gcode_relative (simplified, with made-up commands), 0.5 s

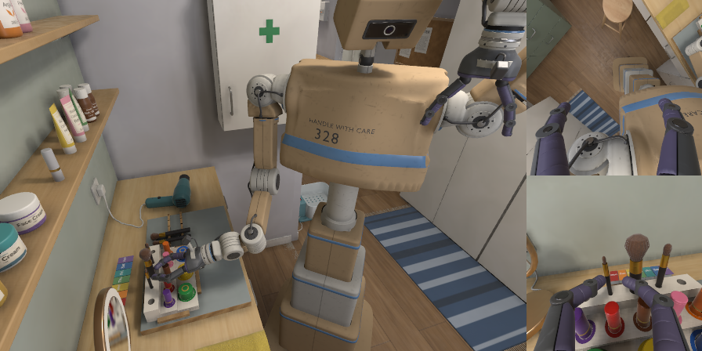R 440 -463 912, 54 -81 -25, -84 -52 -14, 23, tips 0 -20 146, 0 19 146. L 170 229 1387, 0 0 -100, 0 -100 0, 126, tips 0 75 146, 0 -74 147. Base. Camera 844 52 1620, -78 -32 -54, -38 93 -1

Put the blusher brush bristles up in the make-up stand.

T1 G91 G1 X-74.3 Y-47.9 Z10.2 A26.0 B16.1 C8.0 S24.3
T2 G91 G1 X-0.8 Y-0.8 Z0.1
